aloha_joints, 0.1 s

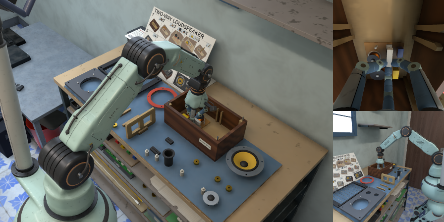R joints -3 45 80 1 49 -148, 571 40 63, -2 2 -100, -87 50 3, 7, tips 0 -11 145, 10 8 145, -10 5 146. Torso joints 288. Base. Camera -233 -644 1115, 49 52 -70, 73 -68 0
[-0.057, 0.778, 1.402, 0.024, 0.860, -2.578, 0.05, 0.000, -0.011, 0.145, 0.010, 0.008, 0.145, -0.010, 0.005, 0.146, 0.288, 0.000, 0.000, 0.000]

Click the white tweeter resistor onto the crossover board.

[-0.054, 0.785, 1.399, 0.030, 0.856, -2.592, 0.19, 0.000, 0.015, 0.128, -0.021, -0.011, 0.117, 0.023, -0.013, 0.118, 0.288, 0.000, 0.000, 0.000]
